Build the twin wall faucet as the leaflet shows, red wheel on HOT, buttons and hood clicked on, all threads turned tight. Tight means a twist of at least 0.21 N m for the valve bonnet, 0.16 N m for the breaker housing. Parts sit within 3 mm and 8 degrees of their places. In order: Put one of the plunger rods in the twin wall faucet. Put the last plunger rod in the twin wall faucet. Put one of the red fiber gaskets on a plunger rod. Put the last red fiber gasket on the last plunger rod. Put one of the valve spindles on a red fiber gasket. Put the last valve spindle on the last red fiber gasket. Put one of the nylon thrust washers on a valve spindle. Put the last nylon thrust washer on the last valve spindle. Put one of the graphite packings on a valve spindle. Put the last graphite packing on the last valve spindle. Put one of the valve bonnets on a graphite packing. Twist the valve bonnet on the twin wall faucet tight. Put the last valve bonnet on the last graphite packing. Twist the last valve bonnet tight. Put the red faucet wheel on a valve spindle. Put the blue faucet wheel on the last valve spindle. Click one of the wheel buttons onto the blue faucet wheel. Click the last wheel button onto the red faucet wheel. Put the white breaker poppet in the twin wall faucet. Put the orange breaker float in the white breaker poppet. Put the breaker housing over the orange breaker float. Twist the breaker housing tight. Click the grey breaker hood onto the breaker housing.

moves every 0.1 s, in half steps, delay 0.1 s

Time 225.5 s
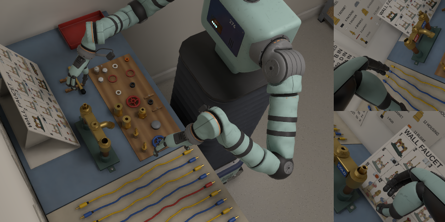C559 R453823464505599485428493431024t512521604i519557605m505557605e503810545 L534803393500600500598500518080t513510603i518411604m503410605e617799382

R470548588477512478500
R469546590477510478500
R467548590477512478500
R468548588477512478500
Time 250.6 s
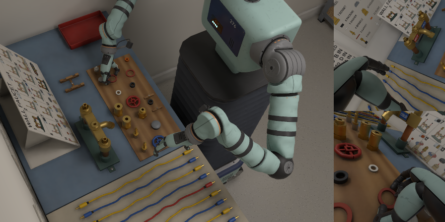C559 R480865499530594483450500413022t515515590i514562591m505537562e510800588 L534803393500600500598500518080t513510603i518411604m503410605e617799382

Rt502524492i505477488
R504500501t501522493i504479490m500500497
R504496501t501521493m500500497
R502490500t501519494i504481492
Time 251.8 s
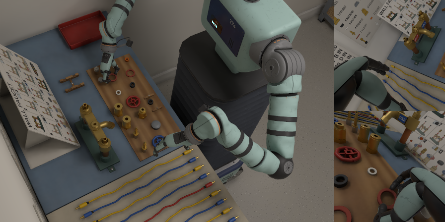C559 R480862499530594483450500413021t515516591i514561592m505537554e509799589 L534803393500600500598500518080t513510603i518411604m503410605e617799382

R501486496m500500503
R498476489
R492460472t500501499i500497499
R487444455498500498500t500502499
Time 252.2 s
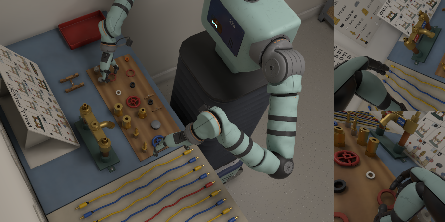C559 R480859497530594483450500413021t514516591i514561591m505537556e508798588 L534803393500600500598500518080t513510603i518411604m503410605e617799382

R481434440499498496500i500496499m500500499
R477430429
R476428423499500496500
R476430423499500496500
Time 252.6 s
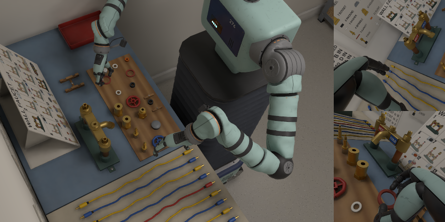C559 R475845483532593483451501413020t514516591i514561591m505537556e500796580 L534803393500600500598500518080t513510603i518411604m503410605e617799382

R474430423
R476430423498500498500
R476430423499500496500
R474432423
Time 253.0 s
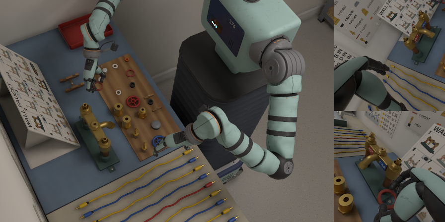C559 R469830465535592482451502413020t514516591i514561592m505537556e490791565 L534803393500600500598500518080t513510603i518411604m503410605e617799382

R474444421498500498500
R474462419498500498500t500502499m500500499
R478490434498500498500t501503499i501495499m500501498
R485512453t500504499i501494498
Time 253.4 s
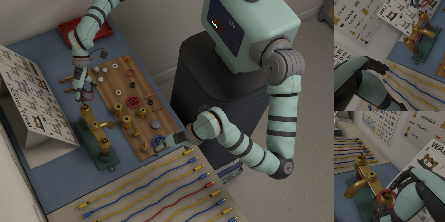C559 R463820447538591483452503412020t514516591i514561592m505537555e484785546 L534803393500600500598500518080t513510603i518411604m503410605e617799382

R492522476i501493498
R499524494t500505499m500500499
R502520502
R501514504t500503499i501496499
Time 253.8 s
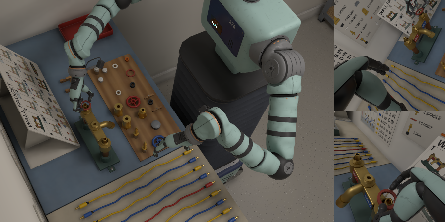C559 R462825442538591482452503412021t515516591i514561592m505538553e486786538 L534803393500600500598500518080t513510603i518411604m503410605e617799382

Rt499502499i500496499m500500501
Rm500499503
hold
Rt500502499
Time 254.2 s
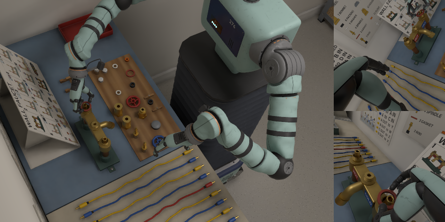C559 R462827442538591482452503412020t515516591i514561592m505537555e486787538 L534803393500600500598500518080t513510603i518411604m503410605e617799382

hold
hold
hold
R499498504
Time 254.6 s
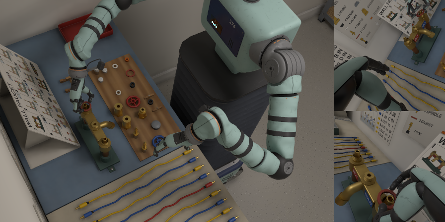C559 R462827442538591482452503412020t515516591i514561592m505537556e486787538 L534803393500600500598500518080t513510603i518411604m503410605e617799382

hold
hold
R502496502
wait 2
R501496504498500500500
R501496504494502499500
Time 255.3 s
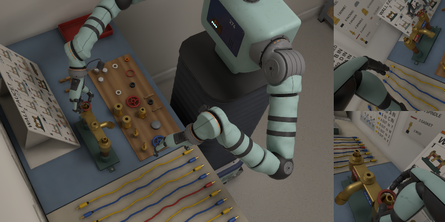C559 R461827442538591482452503412020t515516591i514561592m505537556e486787538 L534803393500600500598500518080t513510603i518411604m503410605e617799382

R499498504490502496500
R499500506490502496500
R501500506494502499500
R501504504496502499500
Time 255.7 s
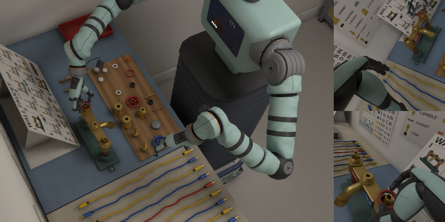C559 R461827443539589476451499413020t515516591i514561592m505537556e487789540 L534803393500600500598500518080t513510603i518411604m503410605e617799382

R502508502
R502510500
R502512500
R502512502
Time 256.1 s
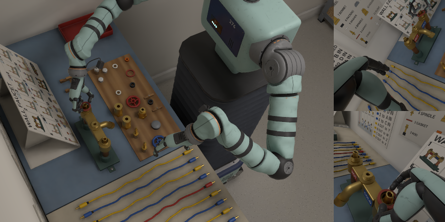C559 R461829443539588475450498413020t515516591i514561592m505537556e488791540 L534803393500600500598500518080t513510603i518411604m503410605e617799382

R502508502
R502506502
hold
hold
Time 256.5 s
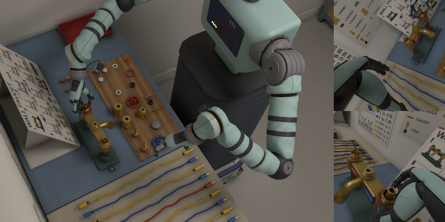C559 R461831443539588475450498413020t515516591i514561592m505537556e488792540 L534803393500600500598500518080t513510603i518411604m503410605e617799382

hold
Rt499501500i500498500
Rt500501500i500499500
Rt500499500i500501500
Rt500498500i500502500
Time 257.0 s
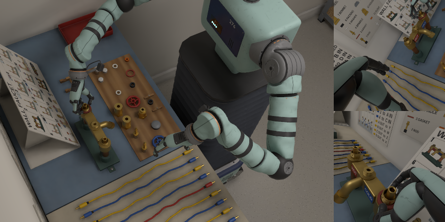C559 R461832443539588475450498413020t515516591i514561592m505537556e488792540 L534803393500600500598500518080t513510603i518411604m503410605e617799382

Rt500497500i500503500
Rt499496500i499505500m500500503
Rt499498499m500500504
Rm500500505
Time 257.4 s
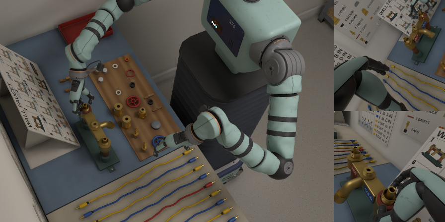C559 R461832443539588475450498414025t514513591i513564592m505537557e488792540 L534803393500600500598500518080t513510603i518411604m503410605e617799382

Ri500501499
Rm500500502
R502490502
R502480502m500500502
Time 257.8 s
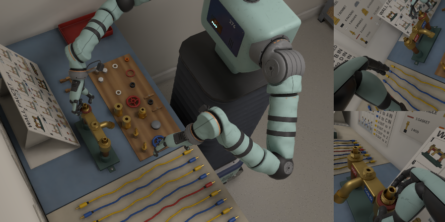C559 R461831443540588475450498414027t514512590i513567591m505536561e488792540 L534803393500600500598500518080t513510603i518411604m503410605e617799382

R504462503t499498500i500502500m500500501
R505440507
R516444529502504502500
R537474563502512502500t500499500
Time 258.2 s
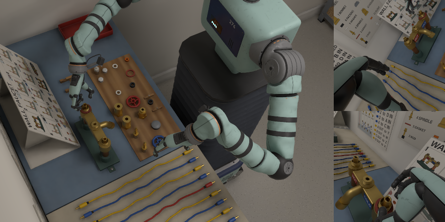C559 R462822444539589475449497414029t513511590i513568591m505536563e486789542 L534803393500600500598500518080t513510603i518411604m503410605e617799382

R551506585504516501500
R554528592504518501500e527522597
R553540589504520501500e538526591
R552544583504518501500e543524584
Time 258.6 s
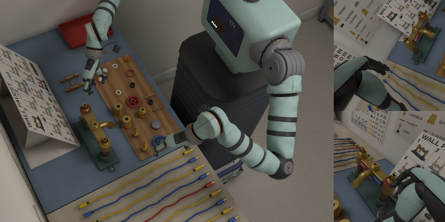C559 R472825462533590472438498421029t513510591i513569591m505536563e489790562 L534803393500600500598500518080t513510603i518411604m503410605e617799382

R552544581506518503500
R554546583506518503500
R552544583504518501500
R552544583506518501500
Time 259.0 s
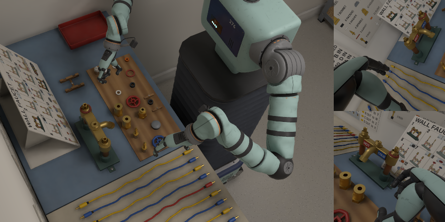C559 R483835480527592471428499431029t513510591i513569591m505536563e500795580 L534803393500600500598500518080t513510603i518411604m503410605e617799382

R552546583506518503500
R550548583506518503500
R547548574506518503500
R539550561504516503500
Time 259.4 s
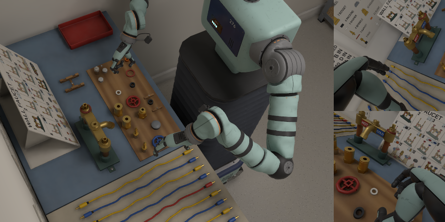C559 R493846498521593470418500442029t513510591i513569591m505536563e515797596 L534803393500600500598500518080t513510603i518411604m503410605e617799382

R528544543504512501500
R516530525502508500500
R508516511502504500500
R503506505
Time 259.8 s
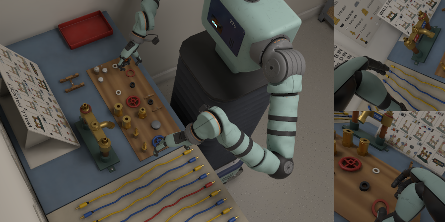C559 R498854507518594470414500449029t513510591i513569591m505536563e528800602 L534803393500600500598500518080t513510603i518411604m503410605e617799382

hold
hold
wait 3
R500496498
hold
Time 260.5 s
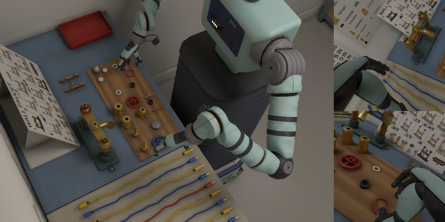C559 R498855507518594471414501449029t513510591i513569591m505536563e529800602 L534803393500600500598500518080t513510603i518411604m503410605e617799382

hold
R502498500
hold
R502498500
R502504500
R502512500500502502500
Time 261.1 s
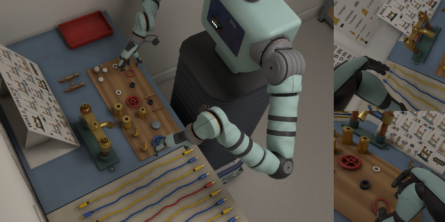C559 R498855506518594471414501449029t513510591i513569591m505536563e529801602 L534803393500600500598500518080t513510603i518411604m503410605e617799382

R502524500
R502532500
R502530500
R502524502
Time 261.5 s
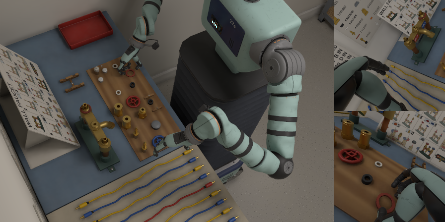C559 R498862506517594471414500450029t513510591i513569591m505536563e531804601 L534803393500600500598500518080t513510603i518411604m503410605e617799382

R502516502
R502510500
R502504500
Rt500505500i500495500
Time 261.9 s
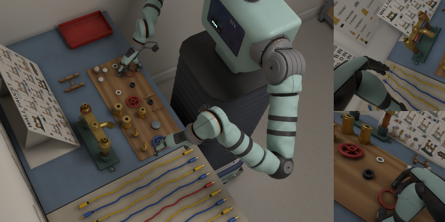C559 R498865506517594471414500450029t513511591i513569591m505536563e532805600 L534803393500600500598500518080t513510603i518411604m503410605e617799382

R500504500
Rt500505500i500495500
Ri501496500
hold
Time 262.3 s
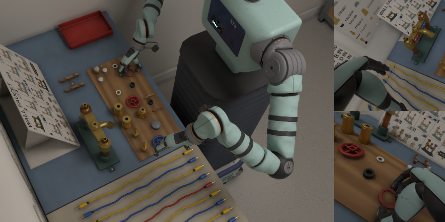C559 R498865506517594471414500450024t514513590i513564591m505536563e532805600 L534803393500600500598500518080t513510603i518411604m503410605e617799382

Rt499504500
Rt499502500i499500500
Rt499508499i501491498m500500499
Rt501517496i503483493m500500497
Rt501523493i504478489
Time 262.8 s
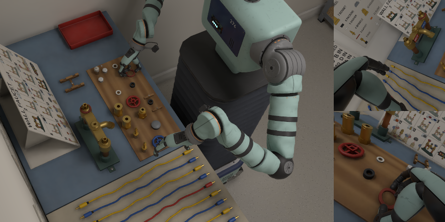C559 R498865506517594471414500450021t514515590i514561591m505536562e532805600 L534803393500600500598500518080t513510603i518411604m503410605e617799382

R502500500t501521494i503480490m500500497
R502498500t501520494i502481491m500500497
R502494500t501517495i501484493
R502488500t501515496i503486495m500500497
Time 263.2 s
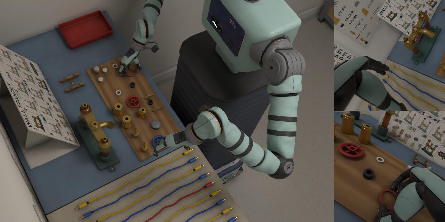C559 R498865506517594471414500450021t514515591i514560591m505536559e532805600 L534803393500600500598500518080t513510603i518411604m503410605e617799382

R502484502t501512496i501489496
R502486502t500507497i501494498m500500497
R500490500t500503498i500497499
Rt500502499i500497499m500501498
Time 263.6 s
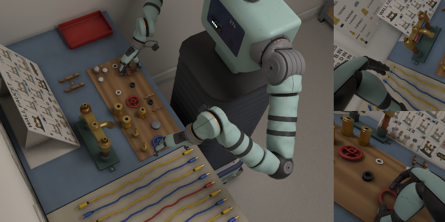C559 R498863506517594471413500450020t514516591i515561592m505537555e532804600 L534803393500600500598500518080t513510603i518411604m503410605e617799382

Rt500501499i500497499m500501501
Rm500500502
hold
R502500500m500500502
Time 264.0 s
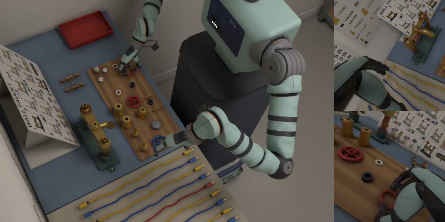C559 R498862506517594471413500450021t514516591i514561592m505537555e531804600 L534803393500600500598500518080t513510603i518411604m503410605e617799382

R502504500i500496499m500500501
R502506502
R502506502
R502506500i500498500
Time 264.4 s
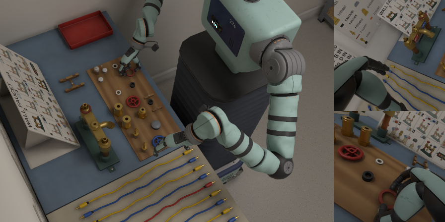C559 R498864506517594471414500450021t514516591i514561592m505537557e532805600 L534803393500600500598500518080t513510603i518411604m503410605e617799382

Rt500501500i500500499
Rt500499500i500501500
Rt500498500i500502500
Rt500497500i500503501
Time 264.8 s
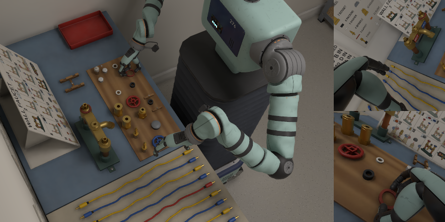C559 R498864506517594471413500450021t514516591i514562591m505537557e532805600 L534803393500600500598500518080t513510603i518411604m503410605e617799382

Rt499496500i499504500
Rt497496500i499506500m500500502
Rt498497500m500500504
Rt499498500m500500504
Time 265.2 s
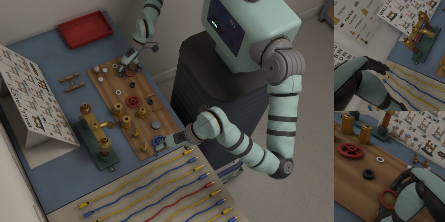C559 R498865506517594471413500450027t513512591i513566591m505537557e532805600 L534803393500600500598500518080t513510603i518411604m503410605e617799382

Rm500500503
R502492502m500500502
R502486502t500499500
R502474500
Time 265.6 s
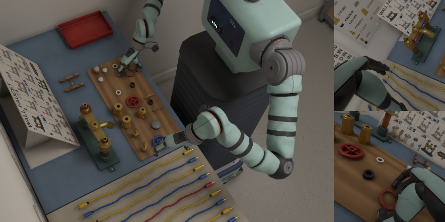C559 R498864506517594471414500450030t513510591i513569591m505537561e532805600 L534803393500600500598500518080t513510603i518411604m503410605e617799382

R502460500
R502458500
R502468500
R502480500498500500500
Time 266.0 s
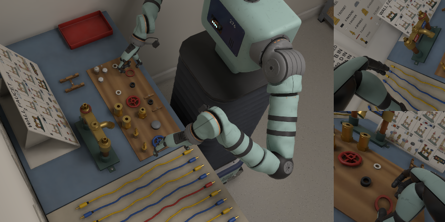C559 R498857506517594471413500450031t512510591i513569591m505537562e531802601 L534803393500600500598500518080t513510603i518411604m503410605e617799382

hold
R502496502
hold
hold
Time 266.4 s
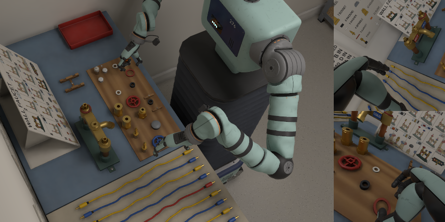C559 R498855507517594470413500450031t512510591i513569591m505537562e530802602 L534803393500600500598500518080t513510603i518411604m503410605e617799382

R500504500
R498512502500498500500
R500524502
R499534504
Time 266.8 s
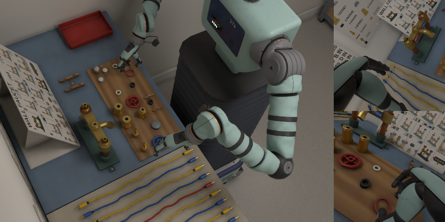C559 R498857507517594470414500449031t512510591i513569591m505537562e530802602 L534803393500600500598500518080t513510603i518411604m503410605e617799382

R500530502
R502524500
R502516500
R502510502
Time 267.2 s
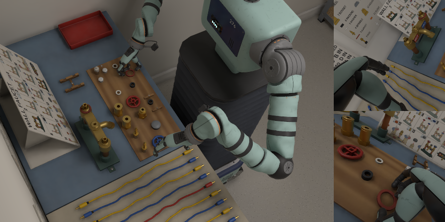C559 R498864507517594470414500449031t512510591i513569591m505537562e532804600 L534803393500600500598500518080t513510603i518411604m503410605e617799382

R502506502
Rt500502500i500497500
Rt500505500i501495500
R500504498
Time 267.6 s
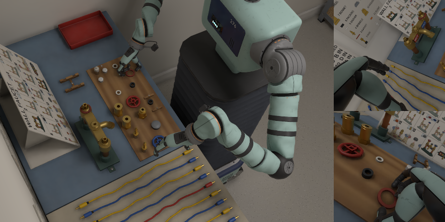C559 R498865507518594471414500449029t514511591i513568591m505537562e532804600 L534803393500600500598500518080t513510603i518411604m503410605e617799382

Rt500505500i501495500
Ri500496500
Rt499504500
Rt499504500
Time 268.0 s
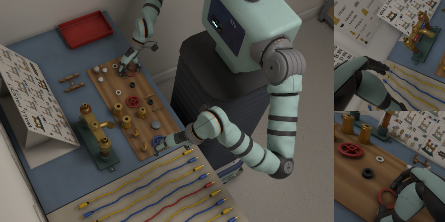C559 R498865507518594471414500449023t514513590i514562591m505537562e532805600 L534803393500600500598500518080t513510603i518411604m503410605e617799382

Rt499499500
Rt500508499i502490497m500500499
Rt500518495i503482492m500500497
Rt501524493i504478489
R500498500t501522493i504480490m500500497
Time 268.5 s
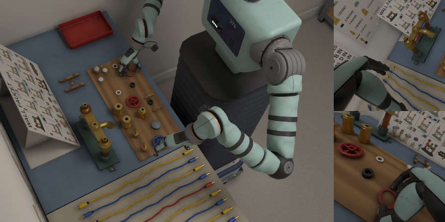C559 R498865507517594470414500449021t515515590i514560591m505537560e532805600 L534803393500600500598500518080t513510603i518411604m503410605e617799382

R500496500i503480491m500500497
R500490500t501518494i500483492
R500486502t501515495i501486494m500500497
R502486502t500510497i501490497
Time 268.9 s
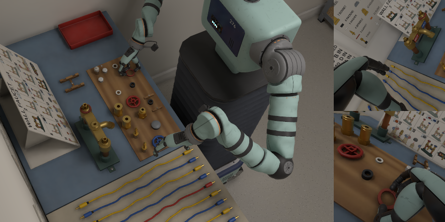C559 R497864507517594470414500449021t514515591i514560591m505537557e532805600 L534803393500600500598500518080t513510603i518411604m503410605e617799382

R502488500t500505498i501495498m500500498
Rt499502498i500497499m500500498
Ri500498499
Rt499501499m500500501
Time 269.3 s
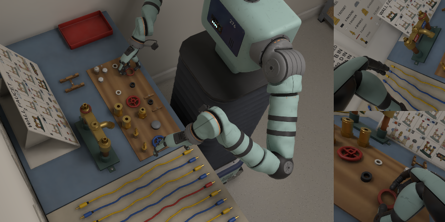C559 R497862507517594470414500449021t514516591i514561592m505537554e532804601 L534803393500600500598500518080t513510603i518411604m503410605e617799382

Rm500500502
R502496500t500502500i501495499
R501488496
R500476488t501503499m500500499
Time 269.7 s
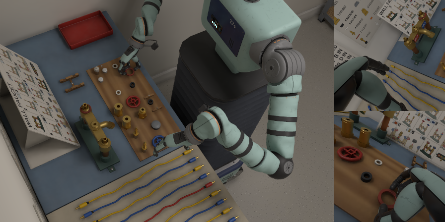C559 R497862507517594470414500449021t514516591i514561592m505537556e532804601 L534803393500600500598500518080t513510603i518411604m503410605e617799382

R497464469t500503499e476504484
R492454450498500502500
R487450429t499502499i500496499m500500501
R485452415498500500500
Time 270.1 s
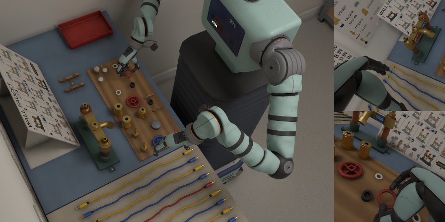C559 R496854498517594470414499449020t515516591i514561592m505537555e527805597 L534803393500600500598500518080t513510603i518411604m503410605e617799382

R484452408496500499500m500500502
R483454406496500501500
R484454406
R484452408498502502500
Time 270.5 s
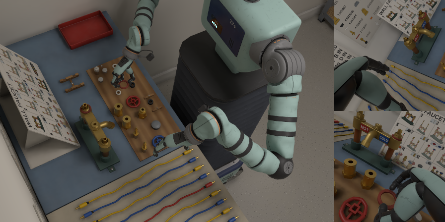C559 R492844477517593468414498449020t514516591i514561592m505537557e518813579 L534803393500600500598500518080t513510603i518411604m503410605e617799382

R484454408496502501500
R484456408
R484454408498500502500e464490405
R484454408496500501500e466484406
